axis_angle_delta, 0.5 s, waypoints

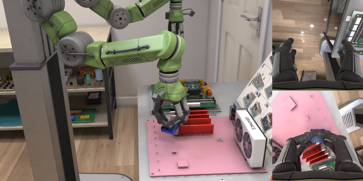R 391 -290 73, 1 0 -100, -88 47 -1, 0, tips 19 -7 139, 18 2 137, -18 25 146, -18 -26 146. L 435 355 169, 0 0 -100, 13 -99 0, 126, tips 18 74 147, 18 -74 147, -18 -74 147, -18 74 147. Base. Camera 368 -1186 588, -8 91 -41, 100 7 -4

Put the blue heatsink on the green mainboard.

right position: -2.1 5.2 1.0; rotation: 0.05 0.03 -1.00 12.1; thumb: 0.0 1.1 -0.4; index: 0.0 -1.6 -0.8; middle: 0.0 -4.4 -2.4; ring: 0.0 4.4 -2.4
left position: 0.0 0.0 0.0; rotation: -0.97 -0.25 0.01 0.1
base: 0.0 0.0 0.0
